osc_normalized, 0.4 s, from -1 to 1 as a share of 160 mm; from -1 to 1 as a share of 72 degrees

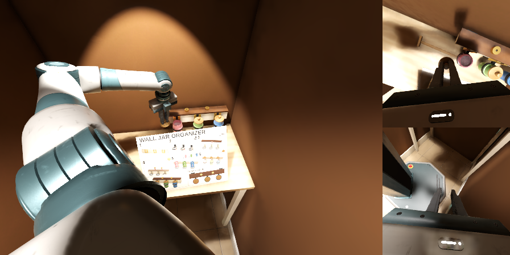R 188 -175 702, 18 56 -81, 98 -17 10, 30. L 430 647 1027, 1 16 -99, 100 -8 0, 16. Base. Head 48 46. Camera 105 62 1651, 46 52 -72, 75 -66 0

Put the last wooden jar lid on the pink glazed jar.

[0.001, 0.002, 0.000, 0.000, 0.000, 0.000, 0.53, 0.327, -0.047, -0.054, 0.000, 0.000, 0.000, 1.00, 0.000, 0.000, 0.000, 0.000, 0.000]
